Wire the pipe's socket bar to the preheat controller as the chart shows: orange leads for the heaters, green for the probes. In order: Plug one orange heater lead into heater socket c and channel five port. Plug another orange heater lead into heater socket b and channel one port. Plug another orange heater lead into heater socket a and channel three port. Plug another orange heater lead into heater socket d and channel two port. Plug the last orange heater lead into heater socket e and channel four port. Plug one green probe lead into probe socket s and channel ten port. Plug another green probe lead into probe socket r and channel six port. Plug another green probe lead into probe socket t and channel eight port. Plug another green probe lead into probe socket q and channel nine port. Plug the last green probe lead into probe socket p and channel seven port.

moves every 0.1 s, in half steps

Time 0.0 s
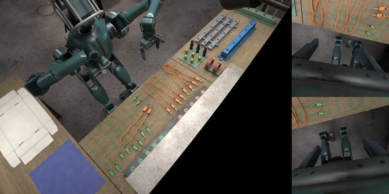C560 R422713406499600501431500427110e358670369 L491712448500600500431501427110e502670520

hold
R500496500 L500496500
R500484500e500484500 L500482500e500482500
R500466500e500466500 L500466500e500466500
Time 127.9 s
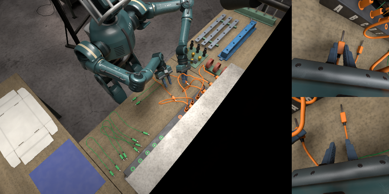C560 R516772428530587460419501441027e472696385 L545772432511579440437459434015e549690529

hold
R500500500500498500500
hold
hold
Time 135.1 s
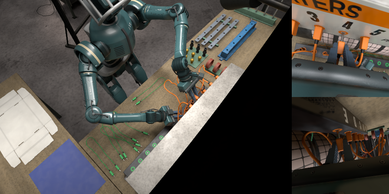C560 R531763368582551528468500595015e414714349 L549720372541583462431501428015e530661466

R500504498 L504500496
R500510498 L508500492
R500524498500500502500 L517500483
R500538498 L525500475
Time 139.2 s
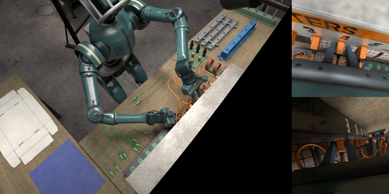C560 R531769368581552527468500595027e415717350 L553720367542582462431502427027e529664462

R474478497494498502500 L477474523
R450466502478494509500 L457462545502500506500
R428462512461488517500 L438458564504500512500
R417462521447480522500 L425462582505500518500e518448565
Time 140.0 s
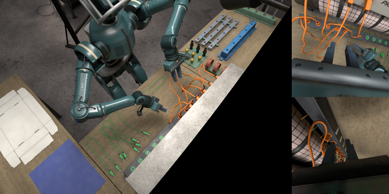C560 R503756375558581503437543564027e404694344 L524708397521592467433489426027e535649484

R439484534439450534500 L409500603511496536500
R445486532443446534500 L411510605513494538500e522504563
R449490530449442534500 L415524603517494541500e522512557
R451494528453438534500 L425550596519496537500e525524545
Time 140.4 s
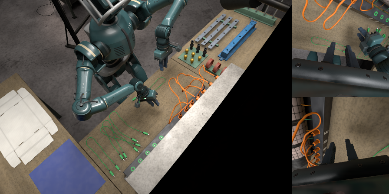C560 R492753381541590488411542515027e410687344 L506711418497597475441478423027e540649498

R455496527457436533500 L443580582517500527500
R459500525461434531500e538464507 L466606563516502513500
R463502523465432531500 L487620542512504498500
R469504517471430527500 L507624522505508482500
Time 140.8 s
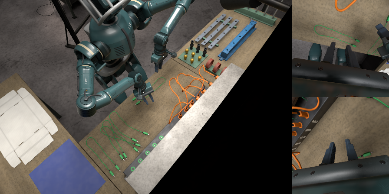C560 R484753386529593479410520462027e417680345 L500733430491598485440482422027e544657499

R473506515475430525500 L524622511499510470500
R480506511481438519500 L538600497495510462500e490510444
R486506508488450514500 L546572490491510458500
R490506504492462508500 L542544485489508462500
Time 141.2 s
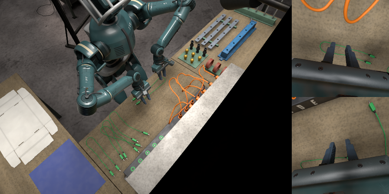C560 R480754388527594479432503426027e419677346 L508753429517597481432497427027e543660488

R494504502496474506500 L530522487489504472500
R498502502498488504500 L518508493
hold
R500500500500500500500
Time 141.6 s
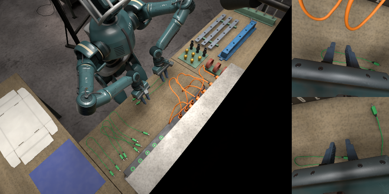C560 R479755388527594480439501421027e419676345 L512754428525594477431501428027e542661485

hold
R500500500
hold
B500498499
L500500500500500498500 B499495498
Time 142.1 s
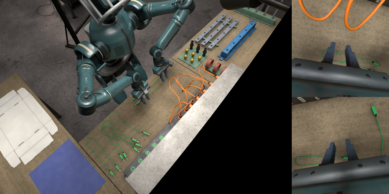C560 R479755388527594480439501421027e418676345 L512754428525594477431501428027e541661485

B499490497
B498486495
B498483494
B497479492
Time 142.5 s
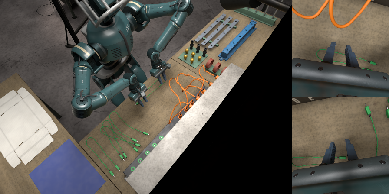C560 R474755384527594480438501422027e413677342 L507754423526594477430501429027e538661479

B497476491
B497473490
B496470489
B496467488
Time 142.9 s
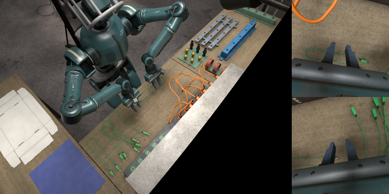C560 R464755375526594479435501424027e401677334 L498754413525594476428501431027e530661468

B495465488
B495463487
B495461486
B495460485
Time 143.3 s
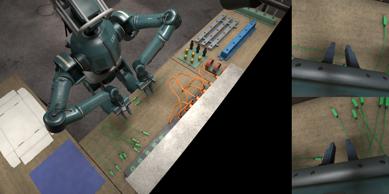C560 R451755364525594478433501426027e385677325 L486754401524594475426501433027e519661453

B495460486
B495460486
B494460486
B494461485
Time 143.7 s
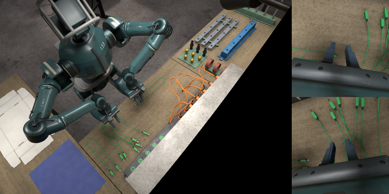C560 R433755350524594477430501429027e367677315 L469754385523594474423501436027e506661438

B495461486
B496463487
B495465487
B495467487
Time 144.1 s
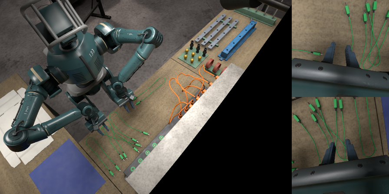C560 R416755339523594476427501432027e349677307 L455754373522594473420501440027e493661424

B496469489
B497472490
B497476491
B497479492
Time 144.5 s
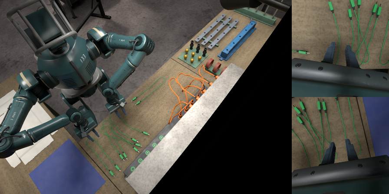C560 R404755331523594475425501434027e336677301 L443754363521594472418501442027e483661413

B498482494
B498485495
B499489496
B499494498
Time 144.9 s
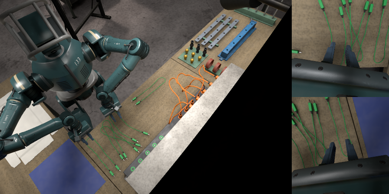C560 R397755327522594475424501435027e328677298 L437754359521594472418501443027e477661408

hold
hold
hold
hold
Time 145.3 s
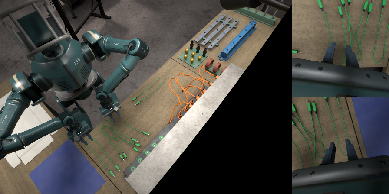C560 R396755327522594475424501435027e328677297 L436754359521594472418501443027e477661408

R502502500500500500496 L502500498500500500496
R514508496498500498500 L510506492498498498500
R532516491496500498500 L521514485496496498500
R561530484494500496500 L539524471494492496500
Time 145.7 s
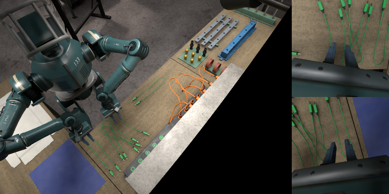C560 R399756326523594474424501435023e331678297 L438755357522593471418501442023e477662408

R587540477490498492500 L557534460492490494500
R603550473488498490500 L570542448488488492500
R607550471488498490500 L572542446486488490500e512546496
R597544475490498492500 L564536452488490492500e516554503
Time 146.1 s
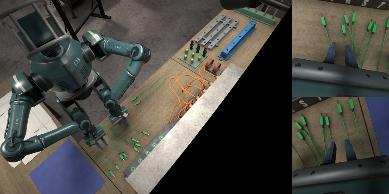C560 R419766321529590468424501435023e347685299 L451763348530589467423502436023e479669407

R581538479490498492500 L553530462490490494500e512544502
R556526486492500494500 L539520473492492496500e506528500
R534518491496500496500 L523514483496496496500
R516506495 L510506492
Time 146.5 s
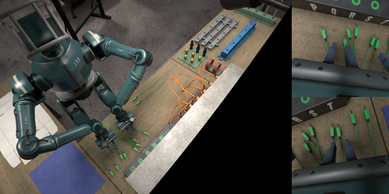C560 R432772318532587463424500435023e357690302 L460768342535587464427501432023e481676407

hold
R500500500
R500500500
R502502498498500500490
R504516494498502500500
